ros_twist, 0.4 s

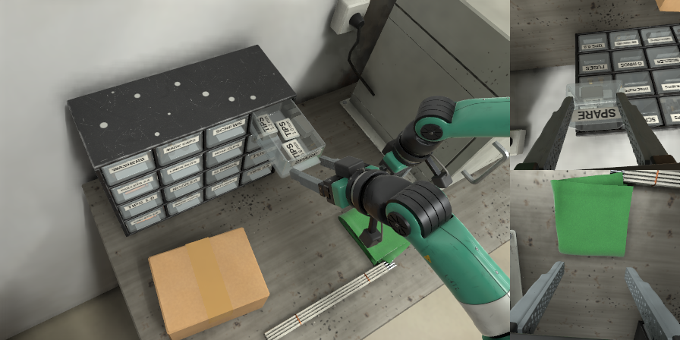R 335 26 982, 0 0 -100, 0 100 0, 80. L 392 220 1118, 75 0 -66, 0 100 0, 55. Base. Camera 151 547 1692, 41 -34 -84, -49 -87 11

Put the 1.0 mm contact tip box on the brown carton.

right_twist: {linear: {x: 0.000, y: 0.000, z: 0.000}, angular: {x: 0.00, y: 0.00, z: 0.00}}
right_gripper: {position: 0.080}
left_twist: {linear: {x: -0.003, y: -0.001, z: 0.019}, angular: {x: 0.00, y: -0.02, z: 0.00}}
left_gripper: {position: 0.070}
cmd_vel: {linear: {x: 0.000, y: 0.000}, angular: {z: 0.000}}
